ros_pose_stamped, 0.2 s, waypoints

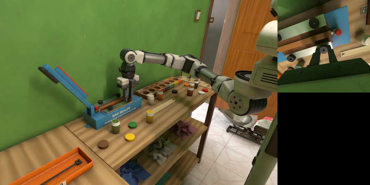R 729 183 86, 0 -2 -100, -7 -100 1, 25. Base. Camera 149 743 495, 61 -67 -42, -73 -68 4
pose: {position: {x: 0.7289, y: 0.1831, z: 0.0858}, orientation: {x: 0.999, y: -0.034, z: 0.002, w: 0.007}}
gripper: {position: 0.0246}
base: {forward: 0.0000, left: 0.0000, turn_left: 0.000}

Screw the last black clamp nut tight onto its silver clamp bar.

pose: {position: {x: 0.7287, y: 0.1841, z: 0.0858}, orientation: {x: 0.995, y: -0.097, z: 0.001, w: 0.008}}
gripper: {position: 0.0211}
